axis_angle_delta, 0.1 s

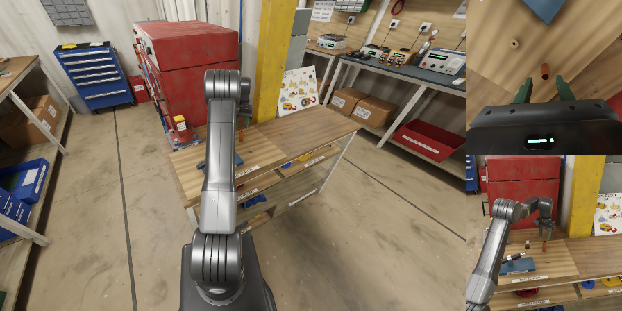R 715 -203 983, -1 0 -100, 45 89 0, 46. Camera -85 -15 1524, 72 -12 -69, -17 -99 0

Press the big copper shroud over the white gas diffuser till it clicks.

position: 0.5 -0.3 -1.2; rotation: 0.00 -0.03 1.00 16.5
